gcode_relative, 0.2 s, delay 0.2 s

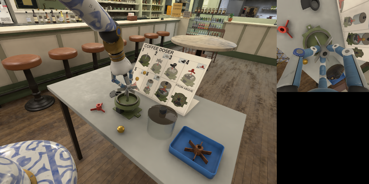R 533 180 965, 30 5 -95, 70 -69 18, 23, tips 0 -17 146, 18 11 146, -18 10 147. Base. Camera 220 -279 1280, 55 65 -53, 78 -62 4

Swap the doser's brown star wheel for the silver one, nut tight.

G91 G1 X-0.6 Y-0.4 Z-5.5 A0.0 B0.0 C0.0 S8.5
